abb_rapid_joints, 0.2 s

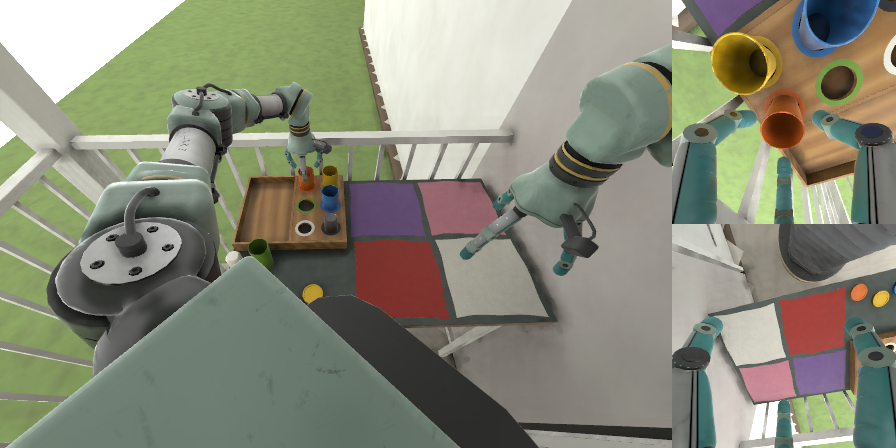R joints 97 16 -85 100 -122 118 135, 453 -12 341, 0 0 -100, 0 100 0, 142, tips 0 -82 147, 71 41 147, -71 41 147. L joints 76 60 -94 56 -112 83 -162, 516 573 124, 3 3 -100, -71 -70 -5, 71, tips 0 44 146, 38 -21 146, -38 -22 146. Torso joints 453. Base. Head 41 53. Camera 80 50 701, 45 40 -80, 66 -75 0
T_ROB_R: MoveAbsJ [97.0,15.6,-84.6,99.9,-121.9,118.1,135.4], vmax, fine, tool0;
T_ROB_R: g_MoveTo 142.1;
T_ROB_R: Set_thumb [0.0,-81.8,146.7];
T_ROB_R: Set_index [70.7,40.8,146.7];
T_ROB_R: Set_middle [-70.7,40.8,146.7];
T_ROB_L: MoveAbsJ [75.6,59.7,-94.1,56.2,-112.5,83.0,-162.5], vmax, fine, tool0;
T_ROB_L: g_MoveTo 71.3;
T_ROB_L: Set_thumb [0.0,44.1,146.0];
T_ROB_L: Set_index [37.6,-21.5,146.3];
T_ROB_L: Set_middle [-37.8,-21.7,146.5];
Set_torso [452.7];
Set_base [0.0,0.0,0.0];
Set_head [41.2,52.8];

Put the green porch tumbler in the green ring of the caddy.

T_ROB_R: MoveAbsJ [97.0,15.6,-84.6,100.0,-121.9,118.2,135.5], vmax, fine, tool0;
T_ROB_L: MoveAbsJ [77.5,67.1,-94.9,71.0,-115.5,84.8,-155.4], vmax, fine, tool0;
T_ROB_L: g_MoveTo 71.6;
T_ROB_L: Set_thumb [0.0,44.3,146.1];
T_ROB_L: Set_index [37.2,-21.3,146.4];
T_ROB_L: Set_middle [-38.2,-21.9,146.5];
Set_head [41.1,52.7];
